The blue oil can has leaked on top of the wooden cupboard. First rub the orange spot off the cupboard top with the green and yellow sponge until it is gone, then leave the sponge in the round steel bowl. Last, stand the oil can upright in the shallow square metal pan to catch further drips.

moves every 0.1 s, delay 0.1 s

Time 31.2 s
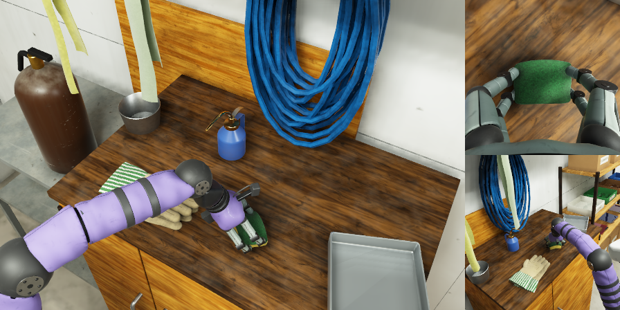C546 R506719404545588514529500404072t518456646i518544646m482543646r482456647e411665349

R493502522
R510502525m500493500
R526503518t500501500i500497500
R533503505m500491500
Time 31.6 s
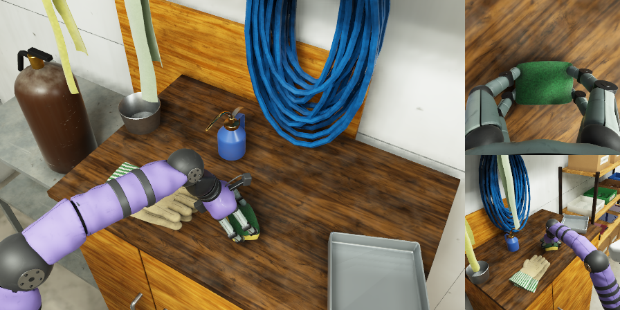C546 R505718413545588513529500404071t518458647i518545647m482545647r482457647e410666352

R525502490t501500500i500497500
R511502480
R491502478r500505500
R475501483
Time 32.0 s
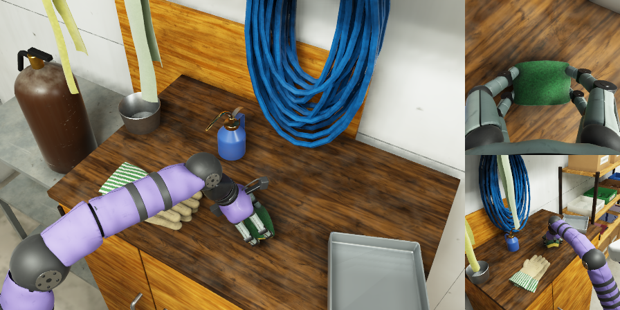C546 R511719407545588514529500404071t519456647i518543646m482542647r482456647e414667351

R470501497t499502500
R476501511m500495499
R494502522m500495499
R512502525
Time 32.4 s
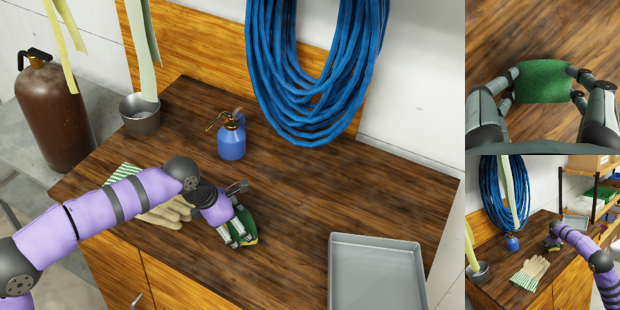C546 R502718408546588514529500404072t518456647i518544646m482544647r482457647e408663348

R527502517r500505499
R533502504
R524502489
R509502479i500498501
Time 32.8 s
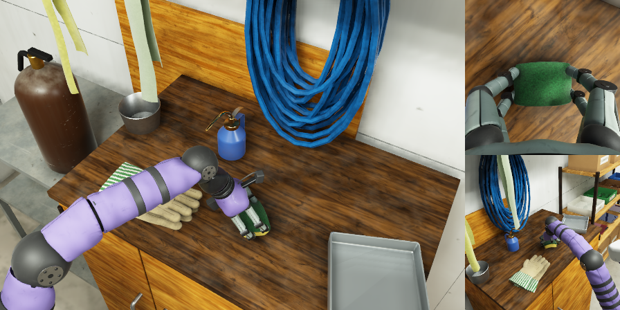C546 R512719413545588513529500404071t518456647i518543646m482543646r482457646e416670355

R488501478t500502499m500495500r500505500
R474501485
R470501500
R477502514t500503500e490496498
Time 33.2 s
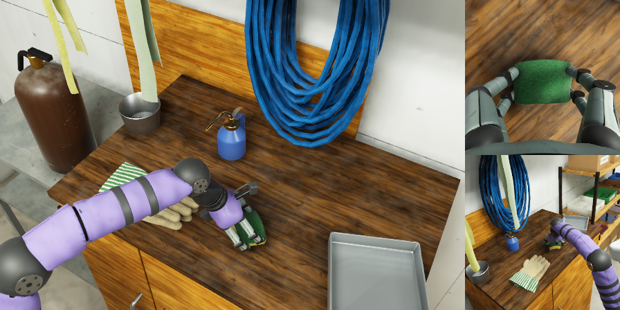C546 R505718406546588514529500404071t518456646i518543647m482543646r482456646e411665349

R496502524m500495500
R514502525i500498499
R528503517
R532502504r500505500
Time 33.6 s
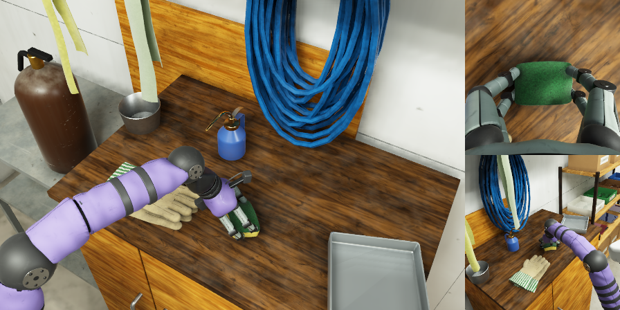C546 R505719414545588513529499404070t518458646i518544647m482544646r482457646e411666352

R522502489t500501501r500505501
R506502479m500493500
R487501479
R473502486t500502500
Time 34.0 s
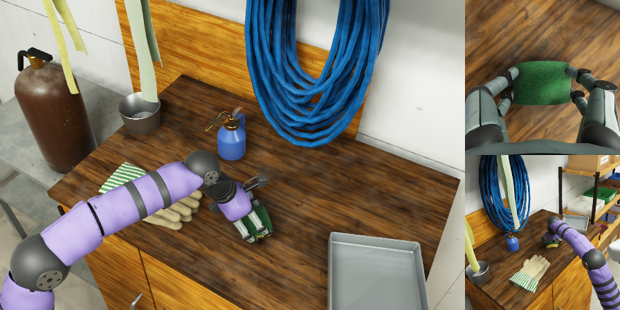C546 R511719409545588514529500404071t519456647i518543646m482543647r482455647e416669353

R470501502m500495500r500507500
R478501515i500499501r500507500
R498503523
R516502525
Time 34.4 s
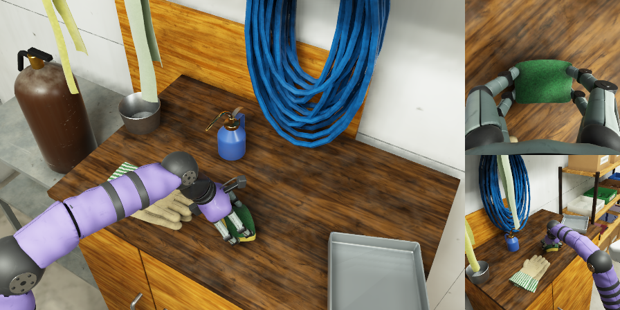C546 R501718411546588513529500404072t519457647i518545647m482544647r482457647e408664349

R529502516r500505499
R533503502i500497500
R521502487
R504502479t499502500
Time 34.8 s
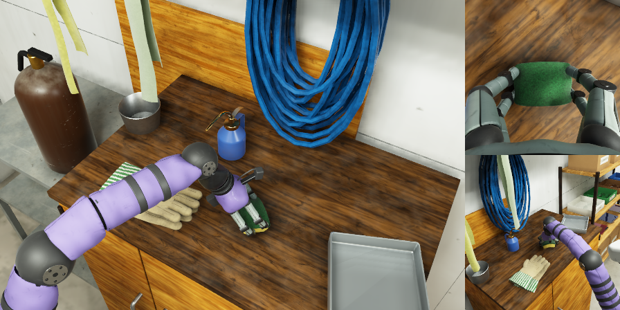C546 R512719414545588513529500404071t519456647i518543647m482543647r482457646e417671356

R485501480r500505500
R471501486
R464501495
R466501501
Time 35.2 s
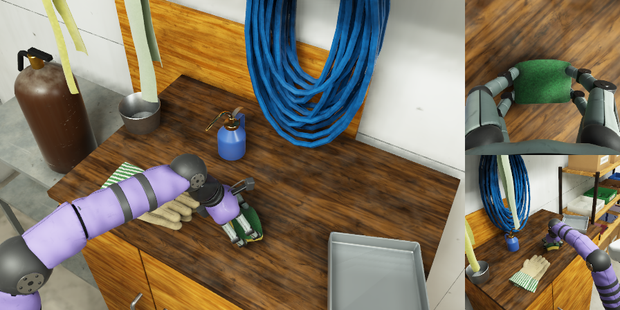C546 R503719408546588514529500404071t518456647i518543647m482543647r482456647e410665350

R480502503m500495500
Rt500502499
hold
hold
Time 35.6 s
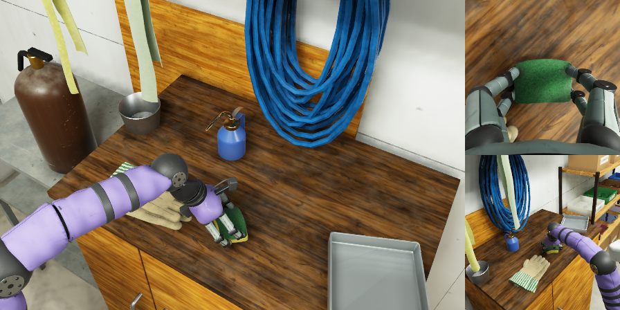C546 R496719409546588513529500404071t518457646i518544647m482544647r482457647e404662346

R500492502500498500500
R501481504501496500500
R501468507502493499500t501502501
R498461512502490499500
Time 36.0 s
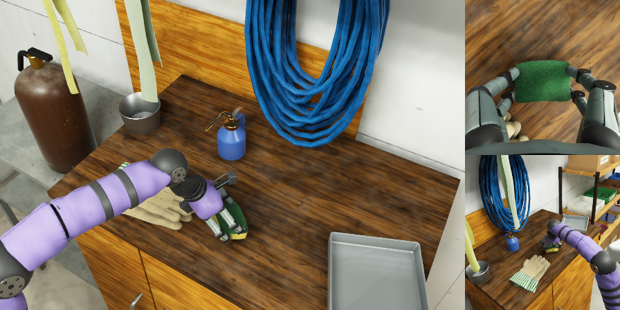C546 R496711411545587517535501406069t518458646i518543647m482544647r482456647e405661346

R487466522502488498500
R476476531502487497500i500501500m500494499
R468483536503487497500
R466489537503488498500t499499500r500506500
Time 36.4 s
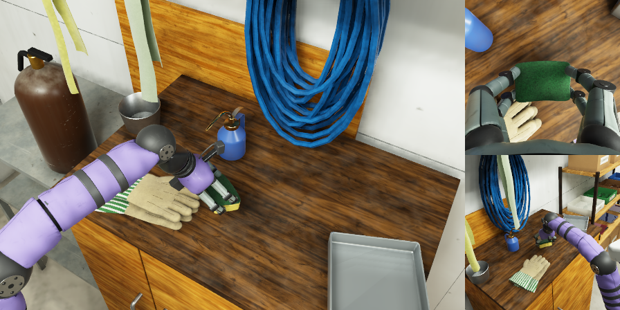C546 R489700421544586527550502413069t519458647i518543647m482544647r482456647e404661346

R466492537502488498500
R466492538502488498500m500493500
R466492537503489498500
R466493538503489498500t500499500
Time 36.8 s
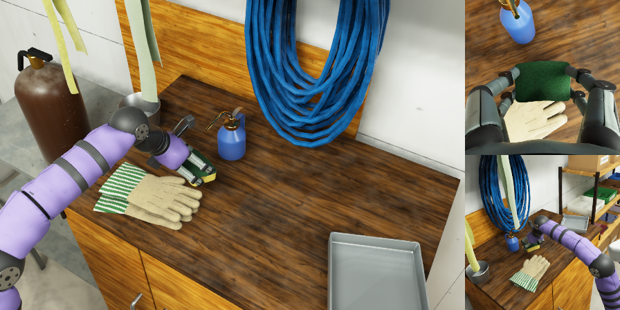C546 R473696438541583538565503424070t518457647i518543647m482544646r482456647e400661348

R466494538503488497500
R465495538502487497500
R466494537502487498500
R466496537503486498500
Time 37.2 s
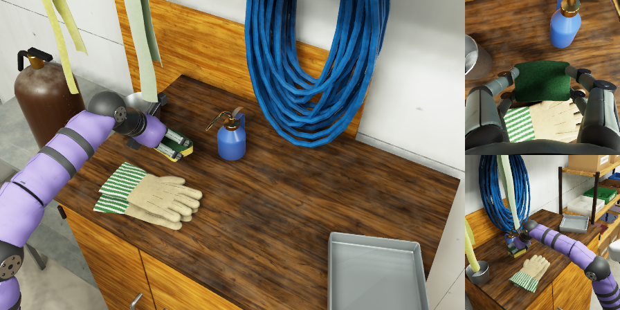C546 R457693455536580548578502437071t518456647i518543647m482544646r482456647e398662353

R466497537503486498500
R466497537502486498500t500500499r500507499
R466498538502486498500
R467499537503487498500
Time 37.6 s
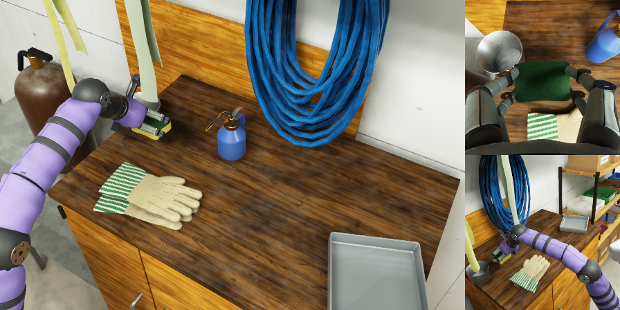C546 R440692474526577558591501458071t518456646i518543647m482544646r482457646e397668363

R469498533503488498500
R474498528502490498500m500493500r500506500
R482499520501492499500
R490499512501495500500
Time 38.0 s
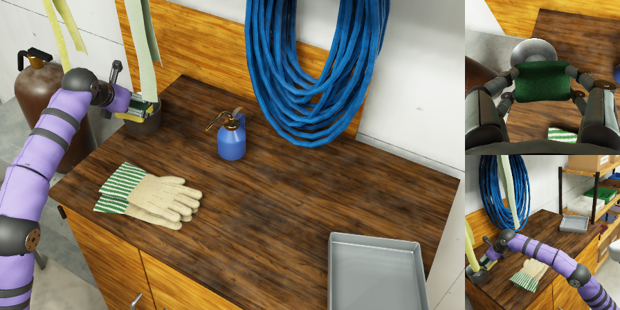C546 R429691486519575563596500471071t518456646i518543647m482544647r482457646e396672370

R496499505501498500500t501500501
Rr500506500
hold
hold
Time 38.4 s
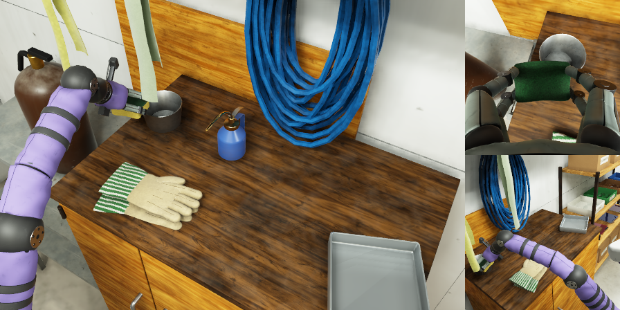C546 R427691488517574564597500474071t519456647i518543647m482543647r482456646e396675373

Rt499500500
hold
R504500502502500500500
R511500507504501499500
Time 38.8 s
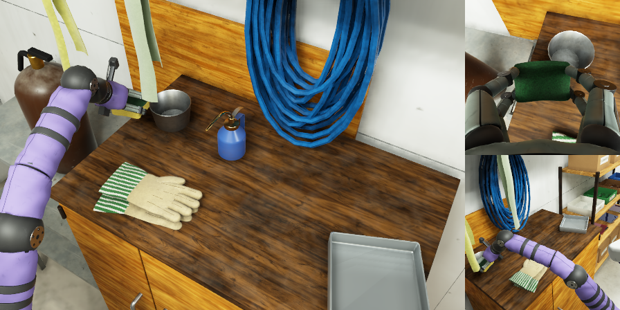C546 R427691488517574565597500474071t518456647i518543647m482543647r482456646e396674373

R521502514507502497500
R531504521510504496500
R536504525513504496500
R538504526514504496500
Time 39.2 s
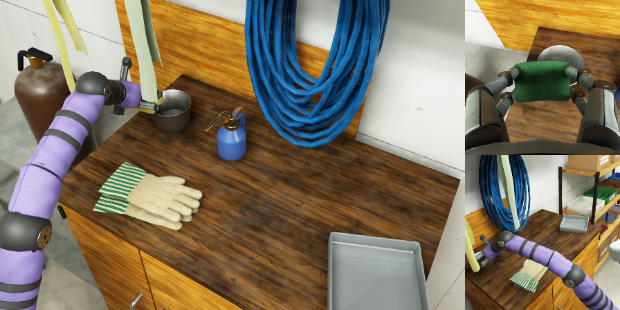C546 R438692496523565572595500470071t518456647i518543647m482543647r482456646e399677374

R534506523512504496500
R524510517508503497500
R514513510t500501500
R506514504499501500500
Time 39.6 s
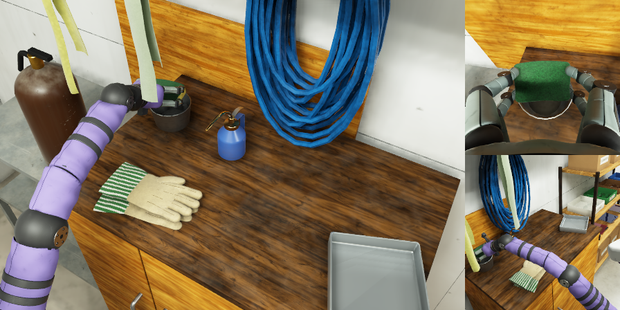C546 R451696505529553580594500465071t518456647i518543647m482543647r482456646e404683379

R502511502498500501500t500494499i500506500m500499500r500500501
Rt500487499i500512500m500507501r500493501
Rt500486499i500512500m500510500r500491501
R499499499t500493500m500509500r500492500
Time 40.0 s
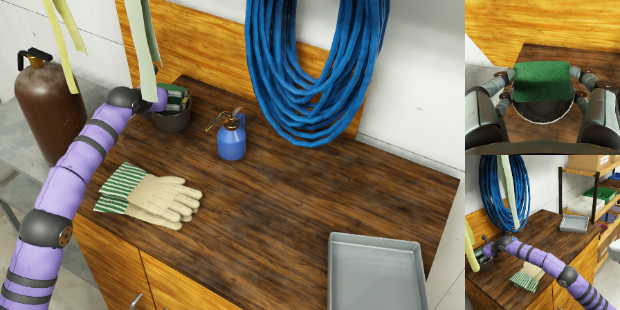C546 R452699506529554579594500465088t518447646i518551647m482550647r482450647e405685381

Rm500506500r500494500
Rt500501501m500503500
Rr500499499
Rm500500499r500501499
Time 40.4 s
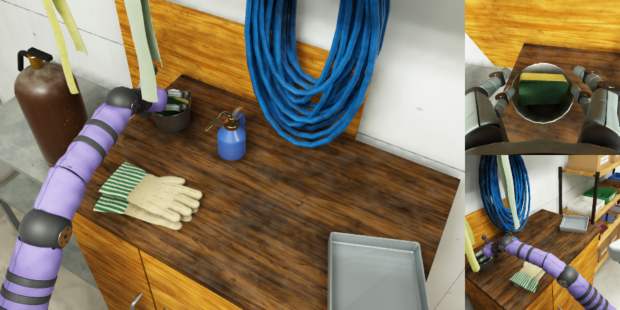C546 R452699506529554579594500465097t518443647i518556647m482556647r482443648e405685381

hold
hold
hold
hold
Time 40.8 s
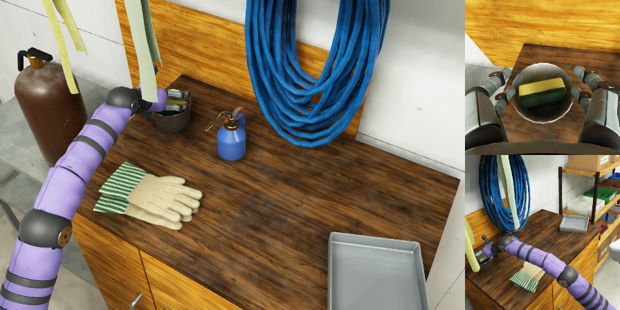C546 R452699506529554579594500465096t518444647i518556647m482556646r482444647e405685381

hold
hold
R499493494
R498487487t500497500i500503500m500503500r500497500
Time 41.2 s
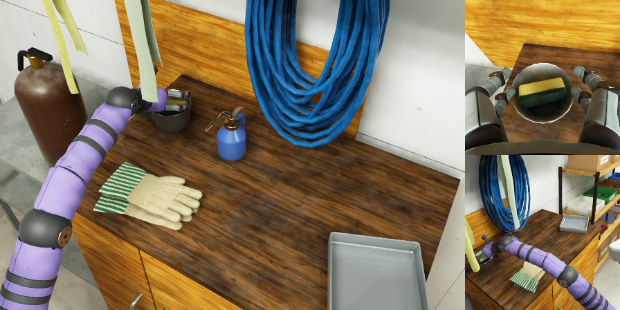C546 R452699506529554579594500465096t518444647i518556647m482556646r482444647e405685381

R502488474t500495500i500505500m500505500r500495500e501475473
R507496463499498500500
R510501455499497500500
R510504453499497501500
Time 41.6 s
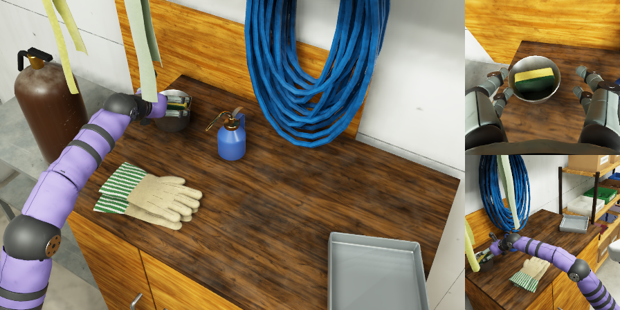C546 R454696493528555579594500467105t518439647i518560647m482561646r482440647e406674369

R510505453499497501500
R512505453499497501500
R512505453498497501500
R514505454498497500500
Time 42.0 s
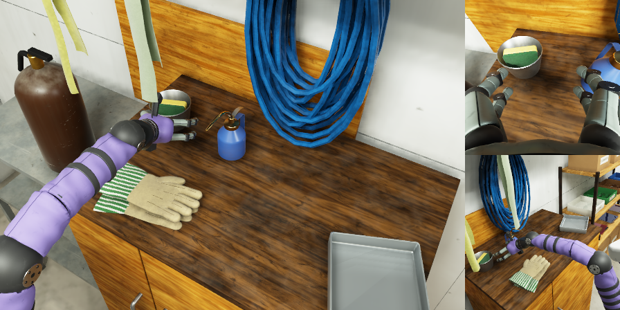C546 R459698472524555580596500471106t518439647i518561647m482561646r482440647e406664350

R520505457499497500500
R527505461500496501500
R536505471504496500500
R543504480507496498500
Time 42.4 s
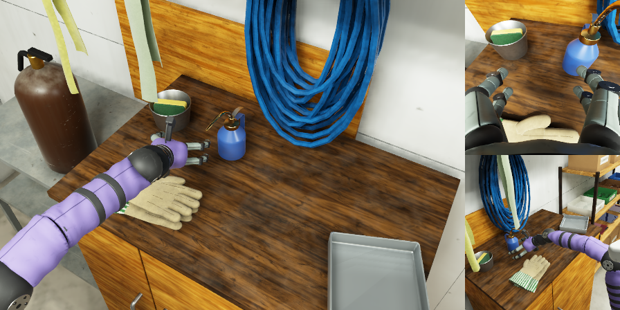C546 R469700454520555581597501476106t518439647i518561647m482561646r482440647e408660336

R547504488508496498500
R547503495508497498500
R540506505507497498500
R529509514505497499500
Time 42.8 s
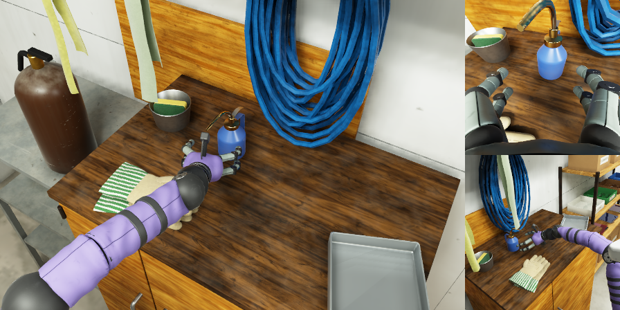C546 R489702450517545588598500481106t518439647i518561647m482561646r482440647e422665332

R517509517503498499500
R507506514
R501502508501500500500
hold
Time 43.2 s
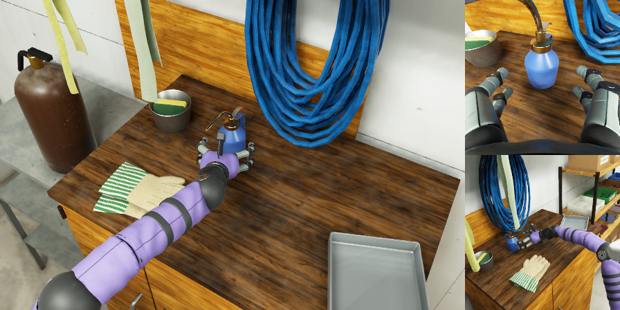C546 R495705457515541590599500484106t518439647i518561647m482561646r482440647e432672336

hold
hold
hold
hold
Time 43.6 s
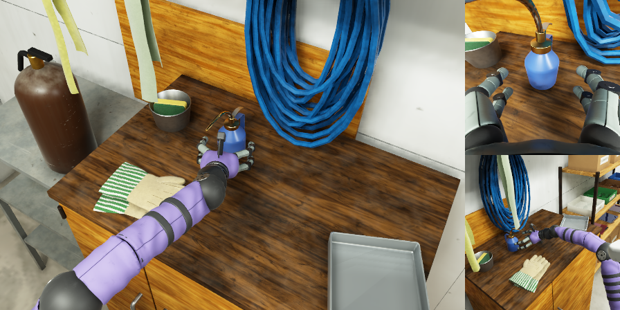C546 R495705457515541590599500484106t518439647i518561647m482561646r482440647e433672337

R501503506t500504500i500496500m500496500r500503500
R502507514t500507500i500493501m500491501r500508501
R503510520t500503500i500499500m500497500r500502500
R504510521t500502500i500496500m500495500r500504500
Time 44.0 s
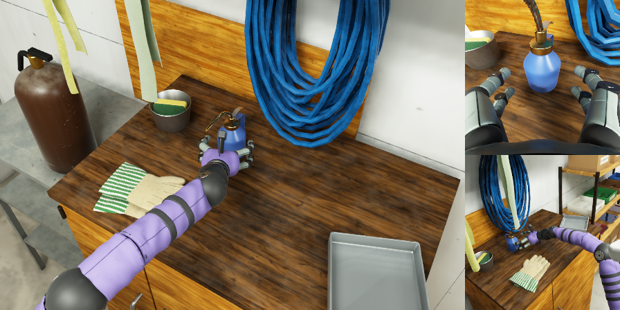C546 R496707461515541590599500484097t518444647i518556647m482556647r482444647e434674339

R503510520t500508501i500487501m500486501r500513501
R503510520t500501500i500498499m500499500r500501500
R503508516t500505499i500496499m500498500r500503499
R502506511t500508499i500494499m500495499r500506499
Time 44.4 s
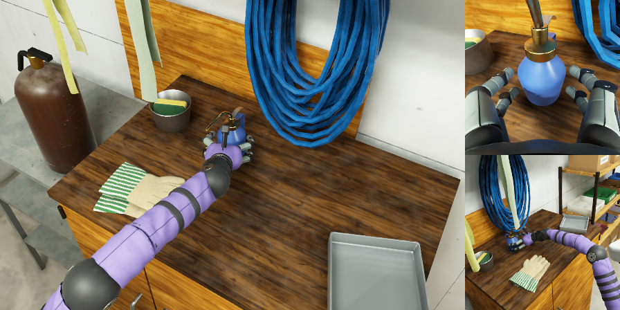C546 R497712470515541590599500484087t518447647i518550647m482549647r482450648e437679347

R501502505t500509500i500489500m500489500r500510500
Rt500509500i500490500m500490500r500510500
R500499500t500496500i500495500m500495500r500499500
Rt500505500i500487499m500487499r500513499
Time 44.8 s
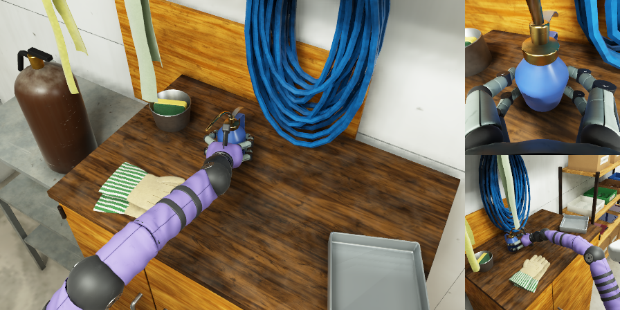C546 R497713472515541590599500484072t518455647i518543647m482543647r482456647e438682350

Rt500516498i500473495m500473495r500529495
Rt500526495i500462489m500462489r500541489
hold
Rt500524496r500539490
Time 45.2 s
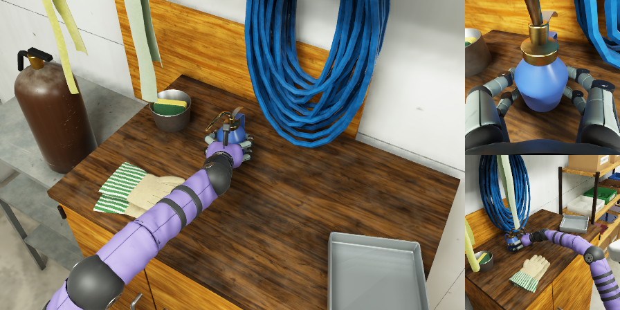C546 R498713473515541590599500484069t518456646i518541647m482541647r482457646e438682350

Rt500523496
hold
hold
hold
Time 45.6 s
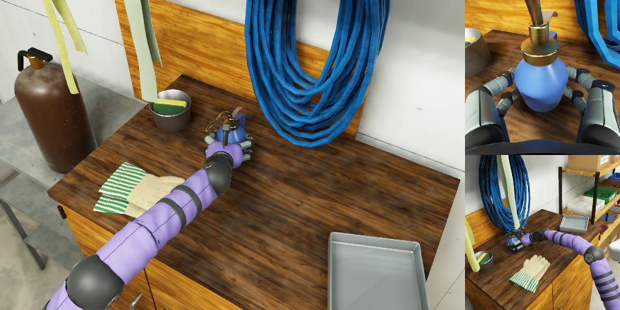C546 R498713473515541590599500484068t518457646i518541647m482541647r482457646e438682350

R500499499
R500498499
hold
hold
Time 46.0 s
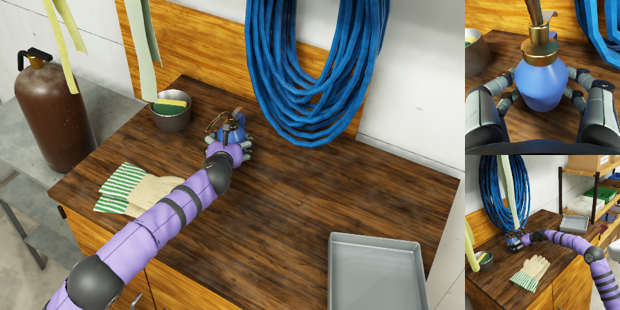C546 R498713472515541590599500484068t518457646i518541647m482541647r482457646e438681350

R501490493501502500500
R502481486500504500500
R505472477500506499500
R510469470500507499500
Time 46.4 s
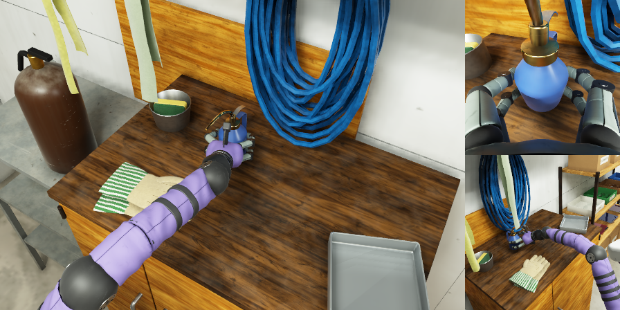C546 R499707468519541589598500480068t518457646i518541647m482541647r482457646e436679348

R519474463500508500500
R527482458500508500500
R531490458500508500500
R533495459500507500500
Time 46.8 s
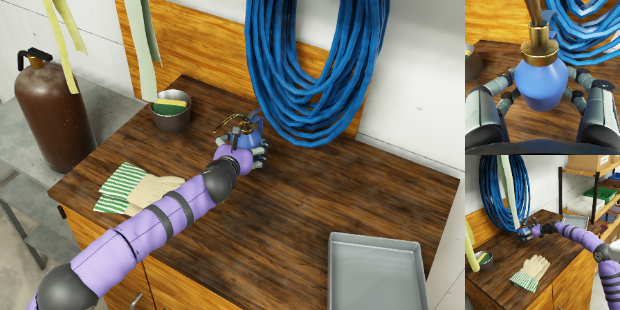C546 R509698452529541586595500468068t518457646i518541647m482541647r482457646e431672340

R534498460500507500500
R535499460500507500500
R534498459500507500500
R534498459500508500500
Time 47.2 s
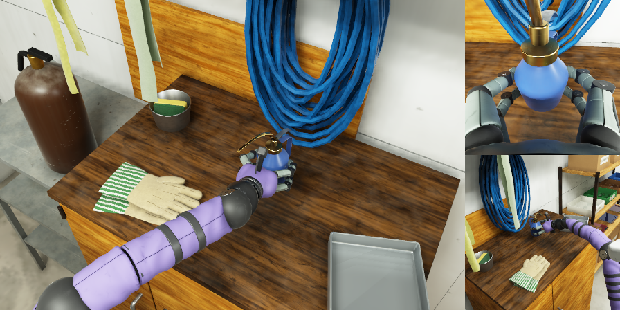C546 R524697434538541583591500458068t518457646i518541647m482541647r482457646e433671333

R534498459500508500500
R534498460500507500500
R534498459500507500500
R534498459500507500500e513508487
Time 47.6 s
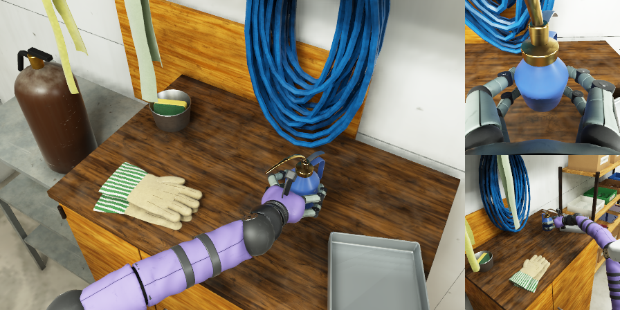C546 R540697416548541578585500448068t518457646i518541647m482541647r482457646e436673328

R534498460501508499500
R535498459501508499500
R533498460500507500500
R533498460500507500500
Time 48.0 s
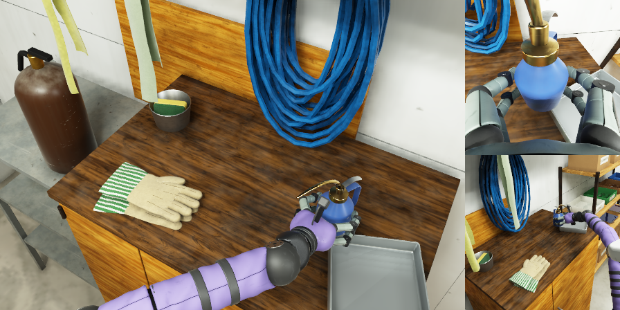C546 R558697396557541571578500438068t518457646i518541647m482541647r482457646e444678323

R534502459500508500500
R532507460500508500500
R528514465500507499500
R523518470500506499500
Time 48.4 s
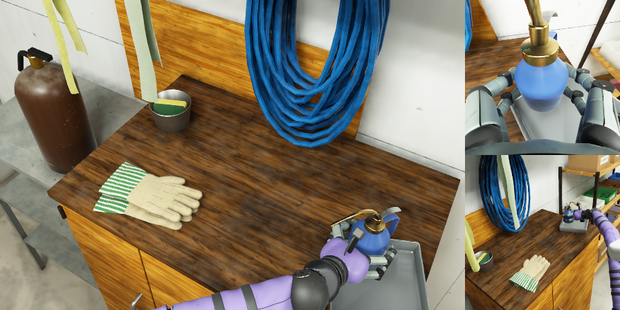C546 R571699380564541565571500430068t518457646i518541647m482541647r482457646e450684321

R516516478500505500500
R510511487
R504505495
hold
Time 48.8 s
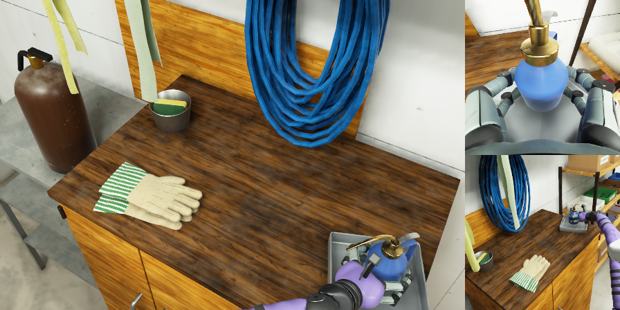C546 R578706372567541562568500426068t518457646i518541647m482541647r482457646e454689318

hold
hold
hold
hold
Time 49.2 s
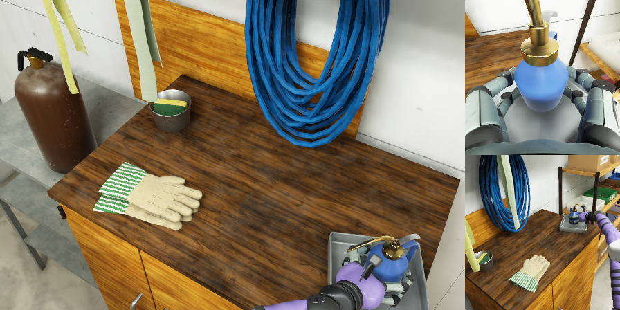C546 R578706372567541562568500426068t518457646i518541647m482541647r482457646e454689318

R499505499
R499512499
R499513499
R499509500
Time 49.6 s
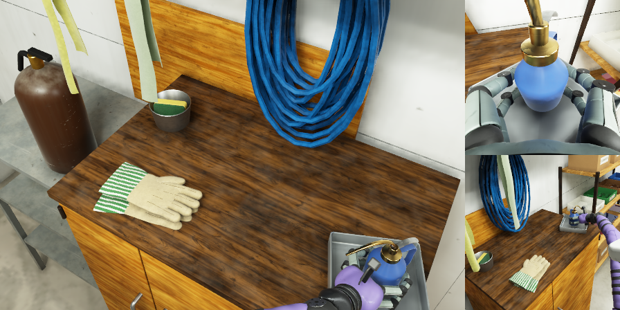C546 R578711372567541562568500426068t518457646i518541647m482541647r482457646e454689317

R499504501
hold
hold
hold
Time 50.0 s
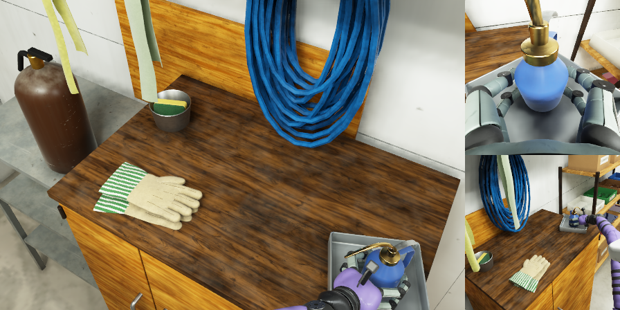C546 R578712372567541562568500426068t518457646i518541647m482541647r482457646e454689317

hold
hold
hold
hold
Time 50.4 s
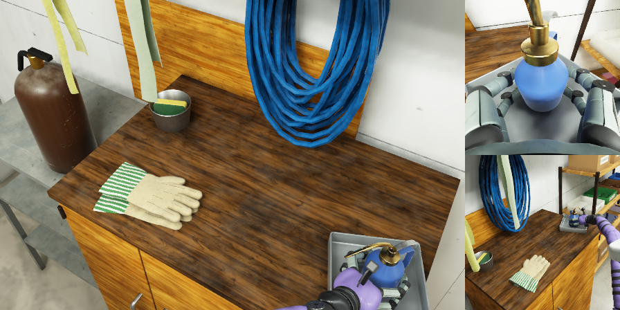C546 R578712372567541562568500426068t518457646i518541647m482541647r482457646e454689317

R500500499t500512499i500481497m500480497r500520498
Rt499500500i500499500m500499500r500500501
Rt500499500i500501500m500501500r500499500
Rt500499500i500501500m500501500r500499500
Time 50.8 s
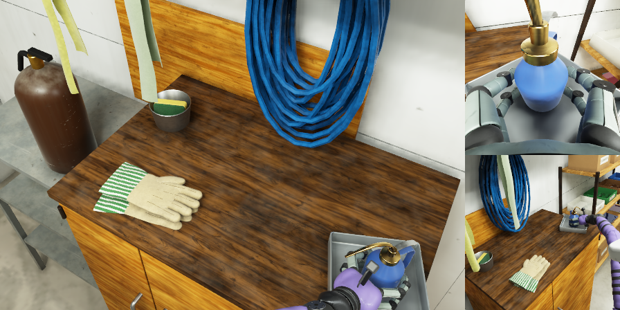C546 R578712372567541562568500426072t518455646i518542647m482542647r482455647e454689317

Rt500499500i500501500m500502500r500499500
Rt500498500i500502500m500502500r500498500
Rt500492500i500510500m500510500r500492500
Rt500493500i500509500m500509500r500493500
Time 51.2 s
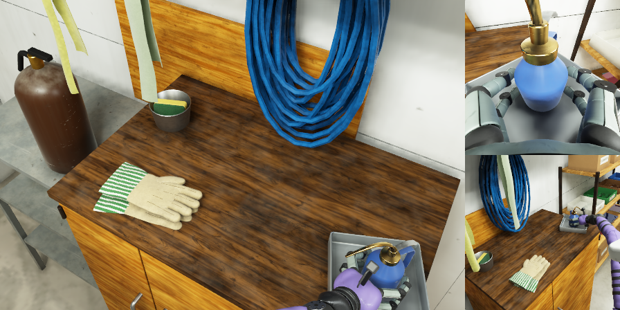C546 R578712372567541562568500426076t518452646i518544647m482544647r482453647e454689317

Rt500497500i500506500m500506500r500496500
hold
R496497498t500497500i500504500m500504500r500497500
R491492493
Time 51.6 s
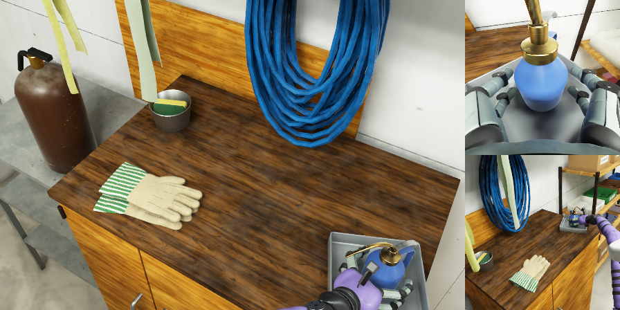C546 R578712372567541562568500426089t518447647i518552647m482552647r482447647e454689317

R484486486
R479482481m500502500
R474478477t500496500i500504500m500505500r500496500
R470474473500500500500t500491500i500510500m500510500r500490500
